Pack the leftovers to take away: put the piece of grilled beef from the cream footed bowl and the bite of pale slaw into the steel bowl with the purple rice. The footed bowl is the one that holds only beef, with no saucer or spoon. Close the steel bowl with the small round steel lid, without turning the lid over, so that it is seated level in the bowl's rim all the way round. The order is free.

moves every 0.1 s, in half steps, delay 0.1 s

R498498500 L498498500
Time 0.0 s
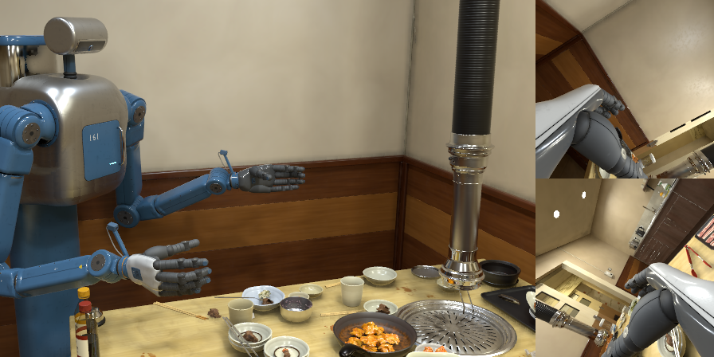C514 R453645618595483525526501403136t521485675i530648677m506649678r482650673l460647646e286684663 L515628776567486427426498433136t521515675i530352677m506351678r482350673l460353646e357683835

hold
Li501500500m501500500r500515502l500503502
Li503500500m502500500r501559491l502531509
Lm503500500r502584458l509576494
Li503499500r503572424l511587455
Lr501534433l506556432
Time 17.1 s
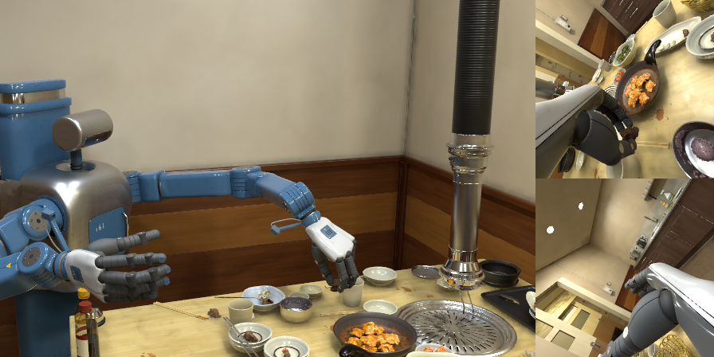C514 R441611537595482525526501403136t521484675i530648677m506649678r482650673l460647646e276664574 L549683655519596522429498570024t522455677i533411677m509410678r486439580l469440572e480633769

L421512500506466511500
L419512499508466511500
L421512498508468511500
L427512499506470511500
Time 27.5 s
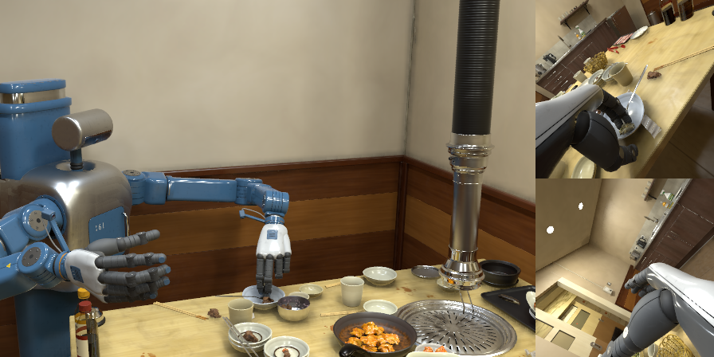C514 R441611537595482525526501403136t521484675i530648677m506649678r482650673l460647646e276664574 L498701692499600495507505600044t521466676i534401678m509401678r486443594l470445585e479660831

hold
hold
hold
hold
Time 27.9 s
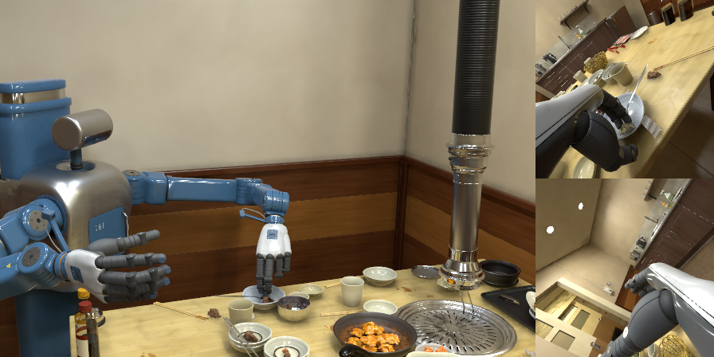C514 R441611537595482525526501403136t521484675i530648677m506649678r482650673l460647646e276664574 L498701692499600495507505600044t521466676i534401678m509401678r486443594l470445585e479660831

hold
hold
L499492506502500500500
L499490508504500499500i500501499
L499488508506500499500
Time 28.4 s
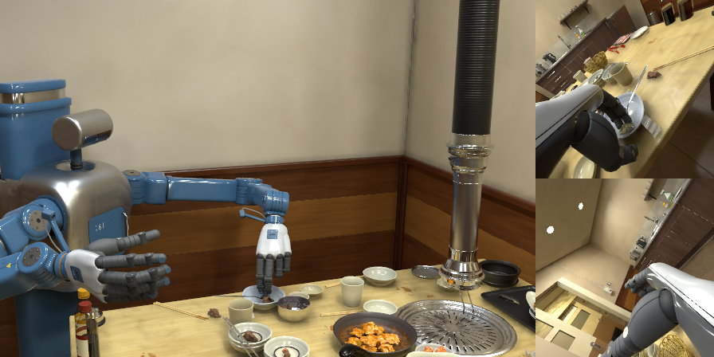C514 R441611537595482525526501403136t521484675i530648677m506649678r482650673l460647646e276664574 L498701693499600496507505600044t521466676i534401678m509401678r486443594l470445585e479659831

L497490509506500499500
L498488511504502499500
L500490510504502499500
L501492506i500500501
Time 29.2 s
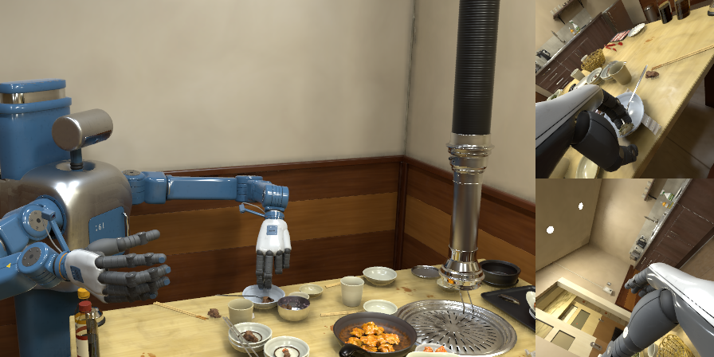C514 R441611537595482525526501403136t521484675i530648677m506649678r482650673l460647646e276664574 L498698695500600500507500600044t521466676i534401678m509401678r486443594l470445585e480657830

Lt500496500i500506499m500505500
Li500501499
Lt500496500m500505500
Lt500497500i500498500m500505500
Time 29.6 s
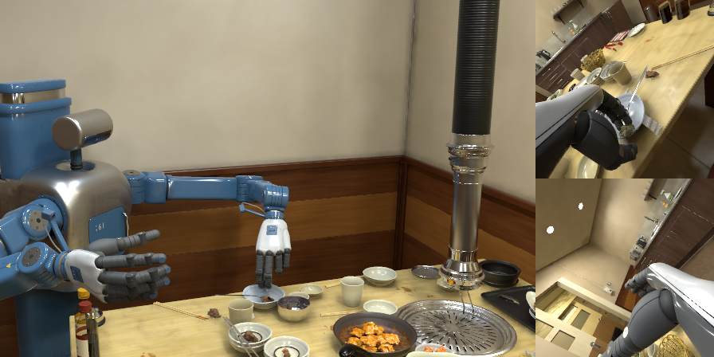C514 R441611537595482525526501403136t521484675i530648677m506649678r482650673l460647646e276664574 L498698695500600500507500600037t521463676i534404678m509405678r486443594l470445585e480657830

Lt500497500i500498500m500505500
Lt500497500m500505500
Lt500497500m500505500
Lt500497500i500499500m500505500
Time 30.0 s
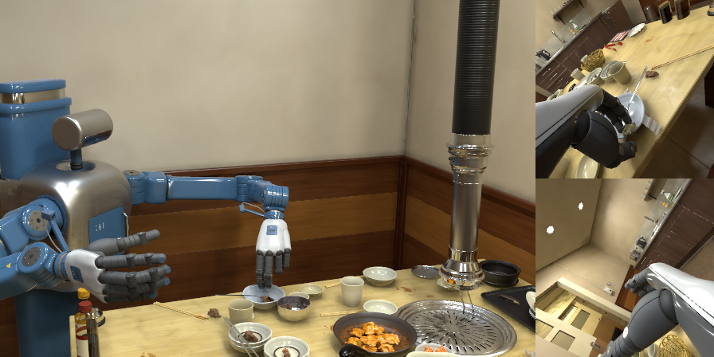C514 R441611537595482525526501403136t521484675i530648677m506649678r482650673l460647646e276664574 L498698695500600500507500600032t521459676i534401677m509411678r486443594l470445585e480657830

Lt500497500i500498500m500505500
Lt500497500m500505500
Lt500497500m500505500
Lt500497501i500499501m499500500
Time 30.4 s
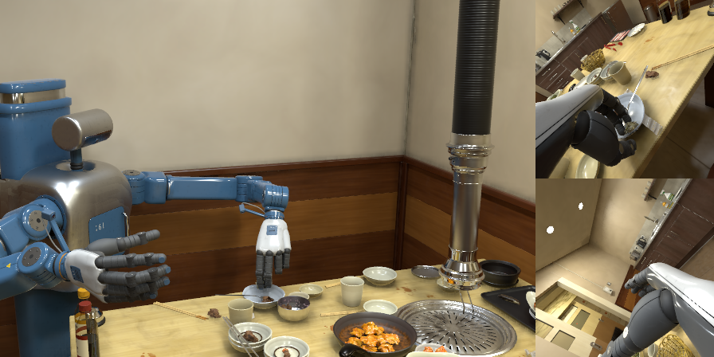C514 R441611537595482525526501403136t521484675i530648677m506649678r482650673l460647646e276664574 L498698695500600500507500600026t522456676i534399678m509417678r486443594l470445585e480657830

Lt500497501m500499500
Lt500496500i500499500
Lt500494500
Lt500494500
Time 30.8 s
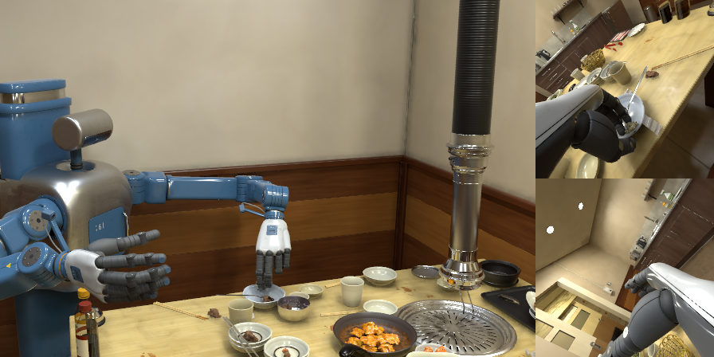C514 R441611537595482525526501403136t521484675i530648677m506649678r482650673l460647646e276664574 L498698695500600500508500600023t522452677i534398678m509417678r486443594l470445585e480657830

hold
Lt499495499
Lt499495499
Lt500495500
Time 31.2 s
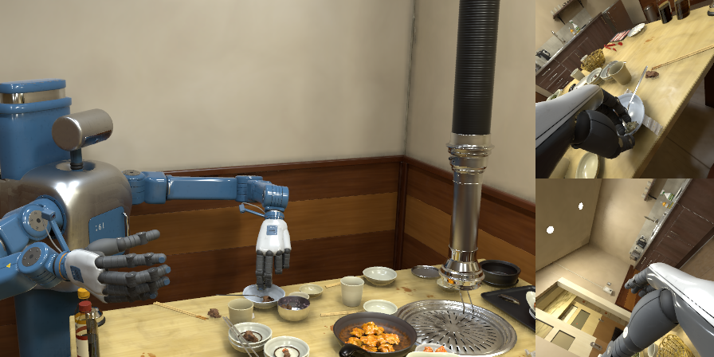C514 R441611537595482525526501403136t521484675i530648677m506649678r482650673l460647646e276664574 L498698695500600500507500600017t521445677i534398678m509417678r486443594l470445585e480657830

Lt500497500
Lt500497500
Lt500499499i500502500m500503499r500499498l501500499
Lr500499496l501499497
Lr500500496l501500496
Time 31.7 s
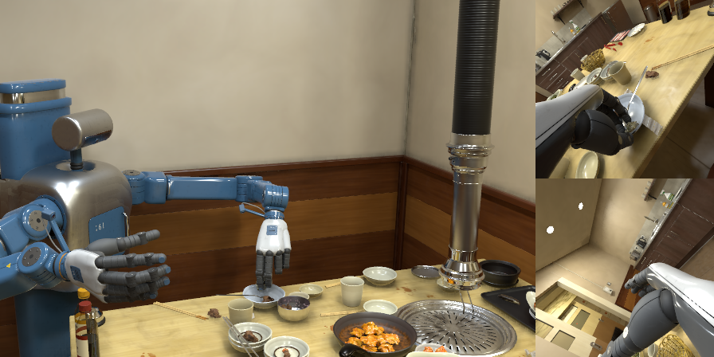C514 R441611537595482525526501403136t521484675i530648677m506649678r482650673l460647646e276664574 L498698695500600500507500600012t521441677i534398678m509417678r486443594l470445585e480657830

Lr499500496l500499497
Lr499499497l500500498
Ll500499498
L499498504
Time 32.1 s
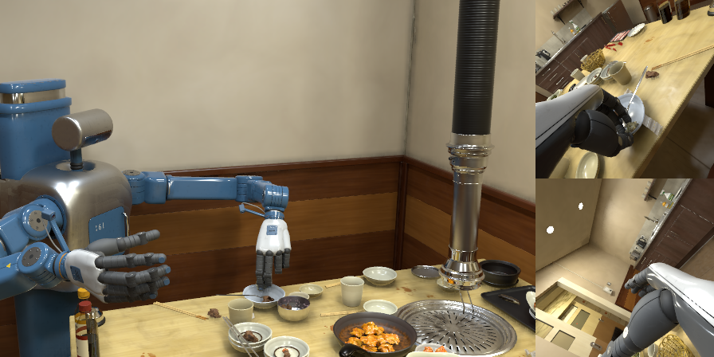C514 R441611537595482525526501403136t521484675i530648677m506649678r482650673l460647646e276664574 L498698695500600500507500600011t521441676i534399678m509419678r486442588l470444580e480657830

hold
Lr500500499
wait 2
L501496504
hold
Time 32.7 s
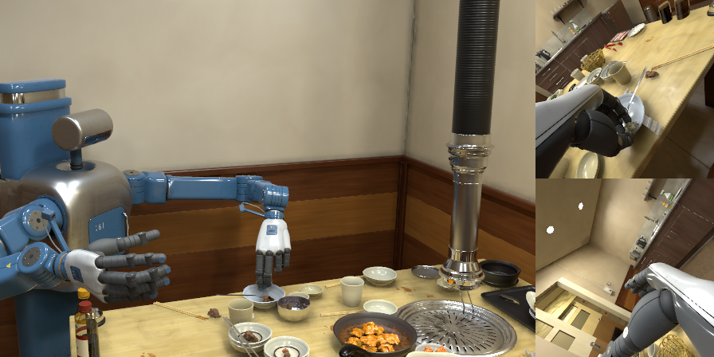C514 R441611537595482525526501403136t521484675i530648677m506649678r482650673l460647646e276664574 L498698695500600500507500600011t521441676i534399678m509419677r486442587l470443579e480657830

hold
hold
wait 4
L501498504
hold
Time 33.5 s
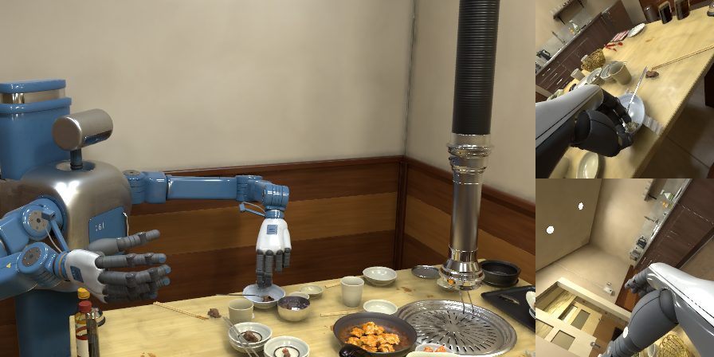C514 R441611537595482525526501403136t521484675i530648677m506649678r482650673l460647646e276664574 L498698695500600500508500600011t521441676i534400678m509419677r486442587l470443579e480657830

hold
L498496502
hold
hold
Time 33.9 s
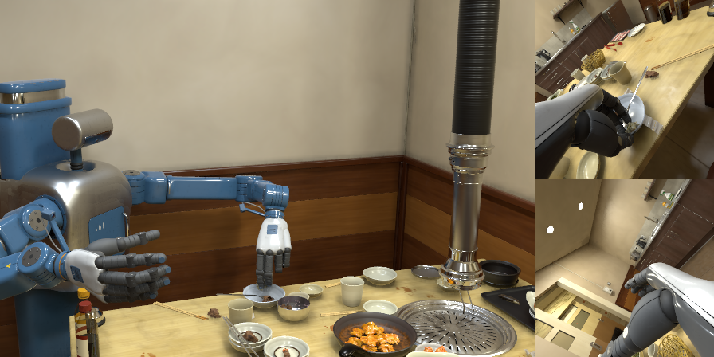C514 R441611537595482525526501403136t521484675i530648677m506649678r482650673l460647646e276664574 L498697696500600500507500600010t521441676i534400678m509419677r486442587l470443579e480657830

L499498504
hold
hold
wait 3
L501496504
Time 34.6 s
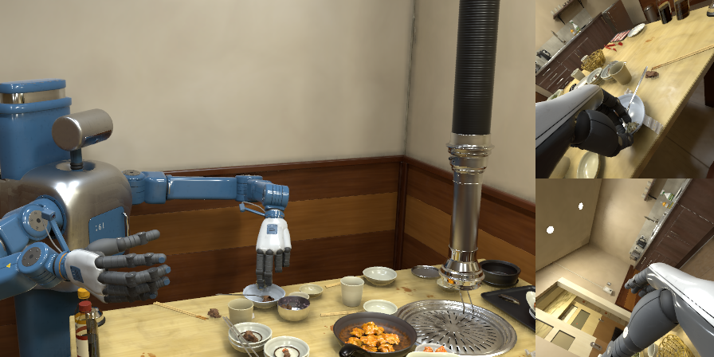C514 R441611537595482525526501403136t521484675i530648677m506649678r482650673l460647646e276664574 L498697696500600500507500600010t521441676i534400678m509419677r486442587l470443579e480657831

hold
hold
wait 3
Lt500501500i500501500r500500501
Lt500507500i500506500m500497500r500500503l500501502
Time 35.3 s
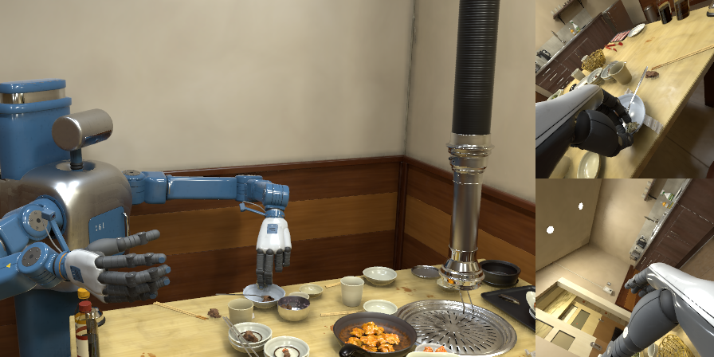C514 R441611537595482525526501403136t521484675i530648677m506649678r482650673l460647646e276664574 L498697696500600500508500600010t521441676i534400678m509419677r486442587l470443579e480657831

Lt500513501i500510501m500493501r500502504
Lt500513501i500511500m500492501r500502504l500500502
Li499509500r500500503l501500502
Li499506499r500499502l501500502
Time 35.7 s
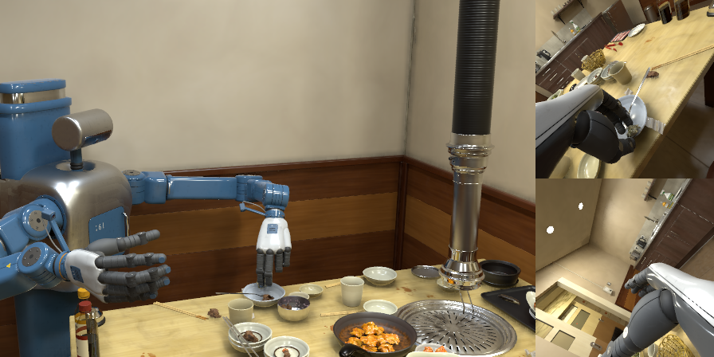C514 R441611537595482525526501403136t521484675i530648677m506649678r482650673l460647646e276664574 L498697696500600500507500600021t521454677i534409679m509412678r486444591l469444581e480657831

Li499504499r500499502l501500502
Ll500500502
Ll500501502
hold
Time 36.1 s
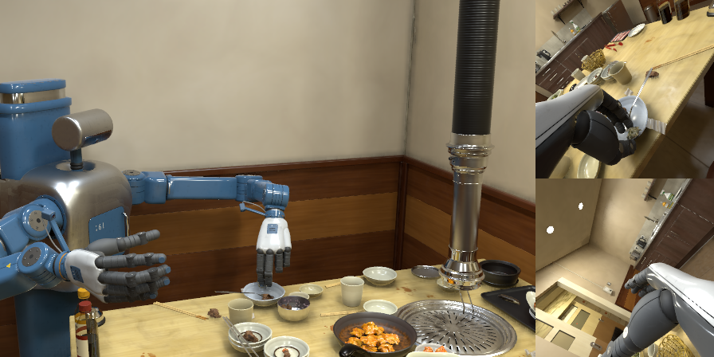C514 R441611537595482525526501403136t521484675i530648677m506649678r482650673l460647646e276664574 L498697696500600500507500600022t521455677i533413678m509411678r486443594l470444584e480657831

L499498504i501500500
hold
Li500499500
hold
hold
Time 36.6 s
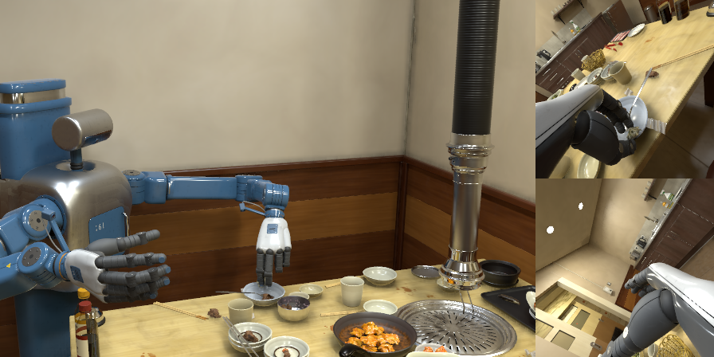C514 R441611537595482525526501403136t521484675i530648677m506649678r482650673l460647646e276664574 L498697696500600500507500600022t521455677i534413678m509411678r486443594l469445585e479657831

hold
L499498504498494500500i500499501
L499498504496490501500
L499498506494486501500i500499500
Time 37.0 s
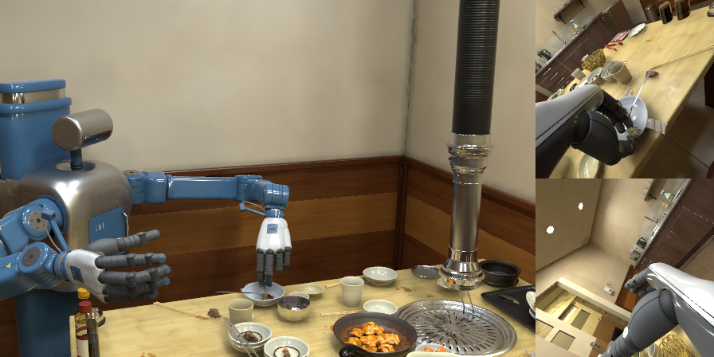C514 R441612537595482525526501403136t521484675i530648677m506649678r482650673l460647646e276664574 L498697696500600500506500600022t521455677i533412678m509411678r486443594l469445585e479657832

L499498504494482499500
L497498507494478499500
L495498507494476499500e493496521
L495498507496476499500
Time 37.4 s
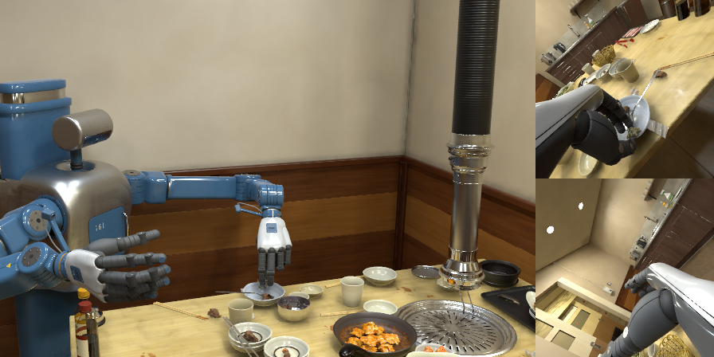C514 R441611537595482525526501403136t521484675i530648677m506649678r482650673l460647646e276664574 L498697697500600496493504600023t521455677i533411678m509411678r486443594l469445585e478657836

L495498505498476498500i500501500
L497498505498476500500
L496500503500476500500
L496500503500480500500
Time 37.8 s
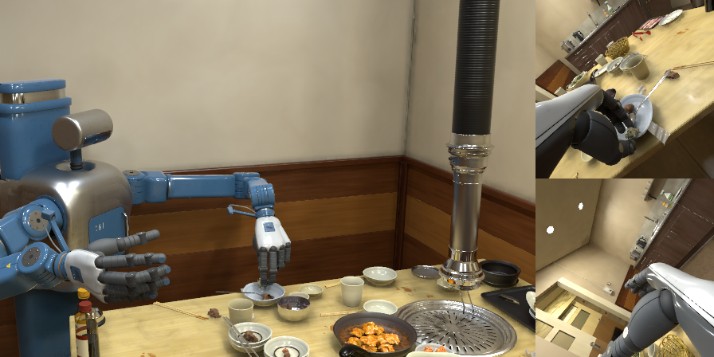C514 R441611537595482525526501403136t521484675i530648677m506649678r482650673l460647646e276664574 L497697697501600494474506596023t521455677i534411678m509411678r486443594l469445585e477656839

L496498503500484500500
L497498505500488500500
L496498503500490498500
hold
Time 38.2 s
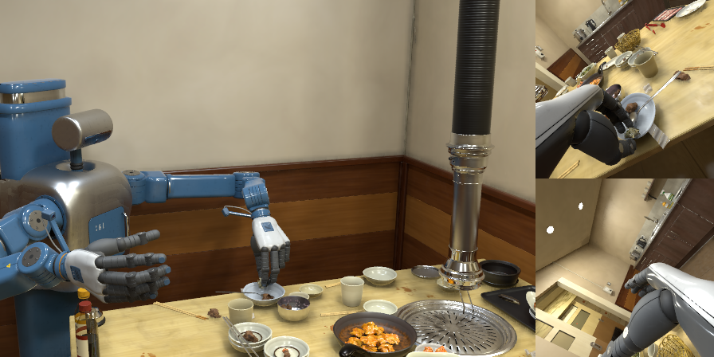C514 R441611537595482525526501403136t521484675i530648677m506649678r482650673l460647646e276664574 L497697698501600494462506592023t521455677i534411678m509411678r486443594l469445585e477655839

L498498502
hold
hold
L499498504498500500500
L499496506494500499500
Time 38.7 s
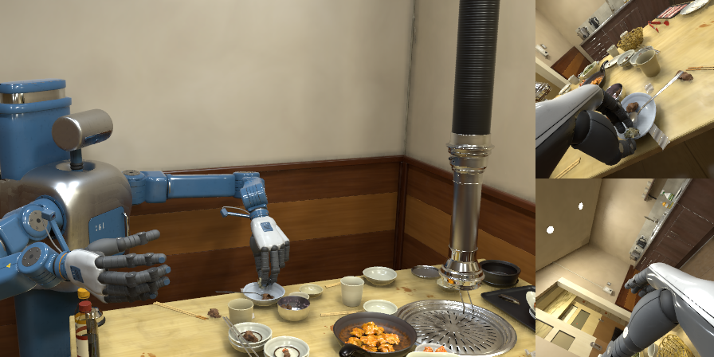C514 R441611537595482525526501403136t521484675i530648677m506649678r482650673l460647646e276664574 L497697698502600494460506591023t521455677i534411678m509411678r486443594l469445585e477655839

L500496510490500500500
L500496510488500500500
L500498510488500500500
L498496511488500498500
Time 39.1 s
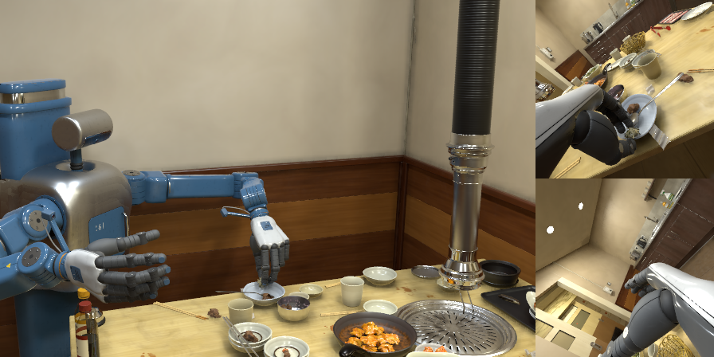C514 R441611537595482525526501403136t521484675i530648677m506649678r482650673l460647646e276664574 L497697699503599488460512591023t521455677i534411678m509411678r486443594l469445585e475657844

L498496511488500498500
L499496508490500500500
L499498506494500501500
hold
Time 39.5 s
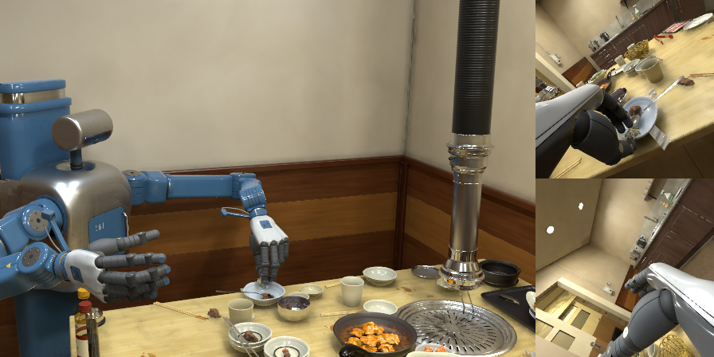C514 R441611537595482525526501403136t521484675i530648677m506649678r482650673l460647646e276664574 L496696700504598480460520589023t521455677i534411678m509411678r486443594l469445585e472659849

hold
hold
L498500502504500499500
L500500500508500501500e510486484
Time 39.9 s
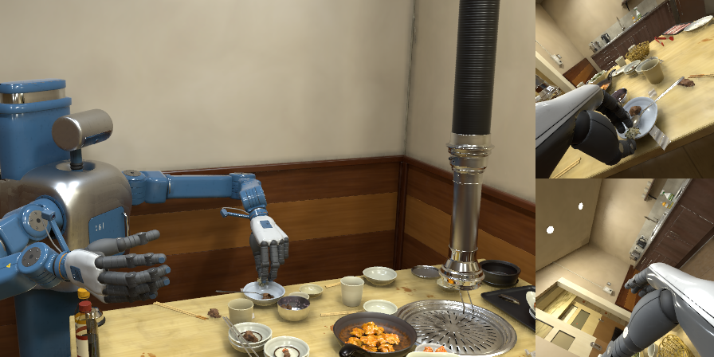C514 R441611537595482525526501403136t521484675i530648677m506649678r482650673l460647646e276664574 L496696700503598479460520589023t521455677i534411678m509411678r486443594l469445585e472659850

L500500498511500502500e513482478
L500498498512500502500
L500500498514500502500
L499498496516500499500
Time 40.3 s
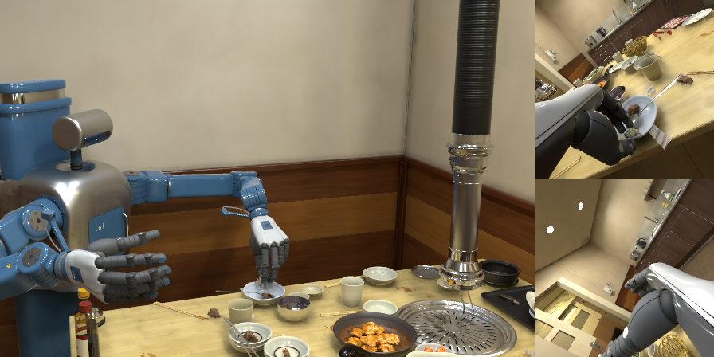C514 R441612537595482525526501403136t521484675i530648677m506649678r482650673l460647646e276664574 L496697700502599486460513590023t521455677i534411678m509411678r486443594l469445585e474656846

L499498496516500499500
L499498496514500500500
L499498496512500502500
L497498496512500502500
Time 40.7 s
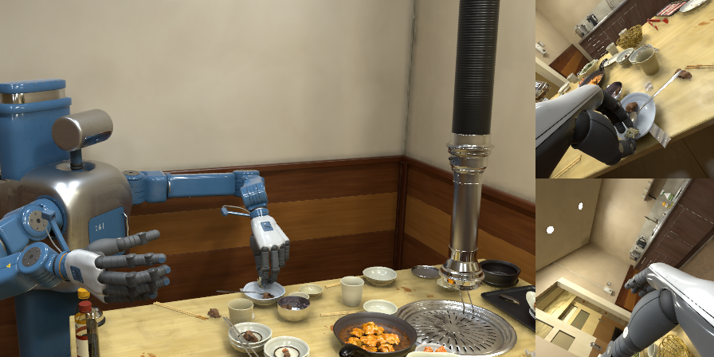C514 R441612537595482525526501403136t521484675i530648677m506649678r482650673l460647646e276664574 L497697699502600497459503591023t521455677i534411678m509411678r486443594l469445585e477653839

hold
hold
hold
L500498500506500499500
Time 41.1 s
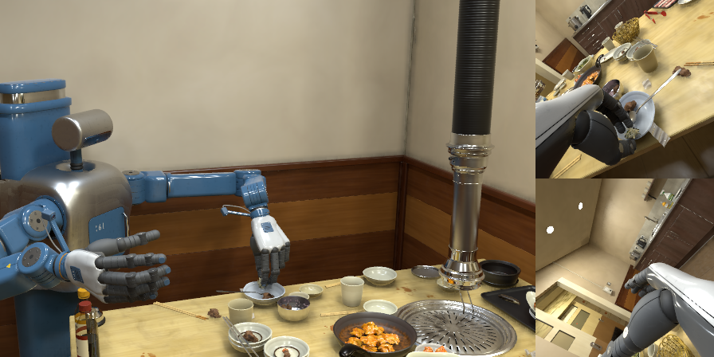C514 R441612537595482525526501403136t521484675i530648677m506649678r482650673l460647646e276664574 L496697699501600503459497591023t521455677i534411678m509411678r486443594l469445585e478652835

L499496496514500500500
L499494494523500502500
L499494494527500504500
L499492492531500503500
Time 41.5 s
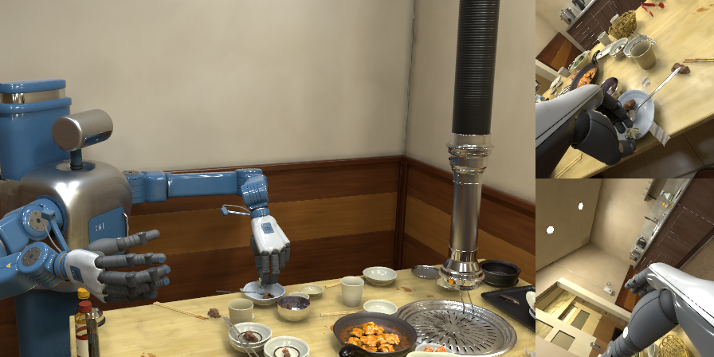C514 R441611537595482525526501403136t521484675i530648677m506649678r482650673l460647646e276664574 L496697698500599512460489591023t521455677i534411678m509411678r486443594l469445585e480649829

L499492492533500501500
L500492490533500501500
L499494492533500503500
L499494492533502503500
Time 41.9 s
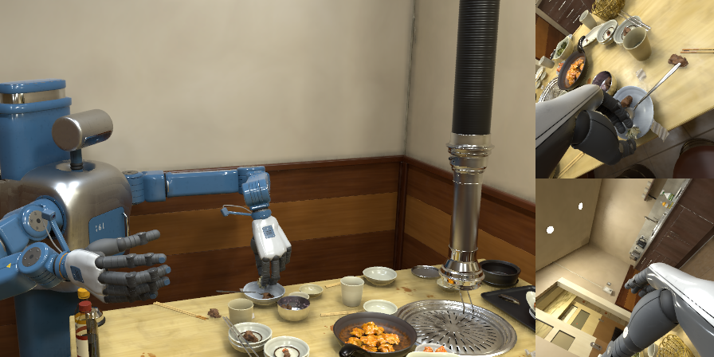C514 R441611537595482525526501403136t521484675i530648677m506649678r482650673l460647646e276664574 L497696698498594535460467586023t521455677i534411678m509411678r486443594l469445585e483643813

L499494492533502501500
L499496492528500500500
L499498494522500500500
hold
